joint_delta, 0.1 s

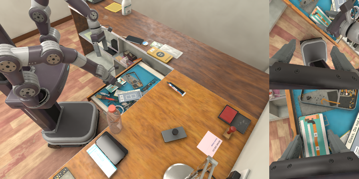R joints -27 2 87 55 46 9 119, 456 45 29, 37 32 -87, 70 -72 3, 69. L joints 7 4 8 127 30 38 133, 375 160 214, 16 -29 -94, -30 -93 23, 94. Torso joints 545. Camera 567 -681 889, 2 61 -79, 100 -2 1

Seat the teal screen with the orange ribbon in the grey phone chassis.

R500496495508498503503501 L501499500501500500499500
